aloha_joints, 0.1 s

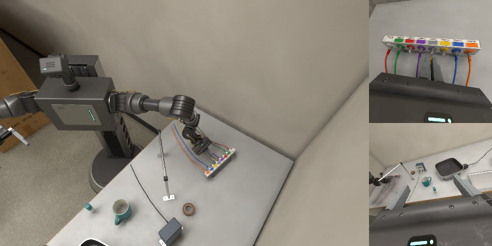R joints 109 44 -53 128 -64 1 -43, 467 -84 425, 50 78 -39, 83 -56 -5, 110. L joints 134 50 111 124 56 -50 -53, 260 739 45, 45 65 -61, 66 -70 -26, 5. Torso joints 616. Base. Camera 873 583 1144, -62 0 -78, -1 100 0
[2.333, 0.873, 1.936, 2.161, 0.976, -0.876, -0.932, 0.04, 1.896, 0.767, -0.927, 2.241, -1.121, 0.025, -0.758, 1.00, 0.616, 0.000, 0.000, 0.000]

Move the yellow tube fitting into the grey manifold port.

[2.322, 0.861, 1.944, 2.148, 0.954, -0.870, -0.895, 0.00, 1.896, 0.766, -0.927, 2.240, -1.121, 0.025, -0.759, 1.00, 0.616, 0.000, 0.000, 0.000]
